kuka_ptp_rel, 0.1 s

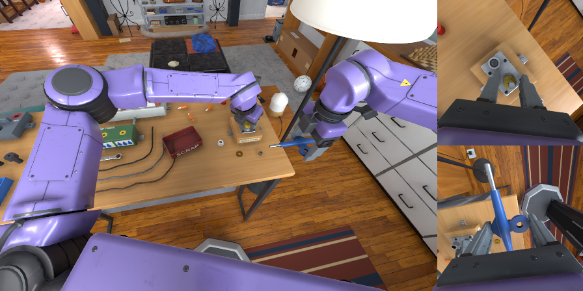R joints 133 51 63 116 85 103 96, 447 -158 139, 0 0 -100, -94 -34 0, 70. L joints 111 18 73 92 71 73 25, 578 -6 70, 37 -21 -91, -49 -87 0, 39. Torso joints 735. Base. Head 10 54. Camera 143 43 514, 57 8 -82, 17 -99 2

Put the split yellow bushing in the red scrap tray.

R: GRIP(59.6)
L: PTP_REL {A1 -0.03, A2 -0.13, A3 0.00, A4 -0.06, A5 -0.02, A6 0.00, A7 0.08}
